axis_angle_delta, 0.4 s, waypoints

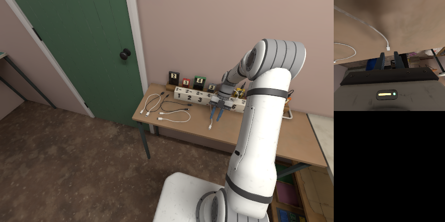R 519 51 60, -50 8 -86, -15 -99 0, 26. Base. Camera -4 173 705, 59 19 -78, 30 -95 0

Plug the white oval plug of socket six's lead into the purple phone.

position: -2.4 0.8 -3.9; rotation: 0.09 1.00 -0.01 5.3
base: 0.0 0.0 0.0
